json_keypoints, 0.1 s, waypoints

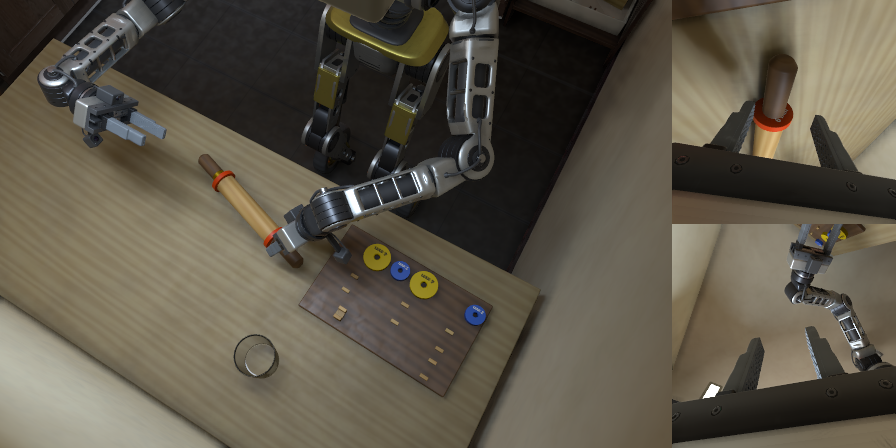R 568 -163 278, -2 100 -4, -71 -5 -70, 48. L 569 105 71, 23 -44 -87, 88 -28 38, 65. Base. Camera 807 414 1139, -28 -21 -94, -51 86 -4
{"right": {"points": [570.5, -282.8, 283.6, 592.2, -161.4, 302.3, 543.6, -164.5, 254.4]}, "left": {"points": [541.4, 157.2, 175.1, 606.7, 93.0, 86.8, 532.2, 116.9, 54.8]}, "base": [0.0, 0.0, 0.000]}

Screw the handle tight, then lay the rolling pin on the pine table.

{"right": {"points": [570.7, -283.3, 284.2, 592.1, -161.8, 302.5, 543.7, -165.2, 254.5]}, "left": {"points": [543.2, 155.3, 237.4, 607.5, 90.0, 149.1, 532.9, 114.2, 117.4]}}
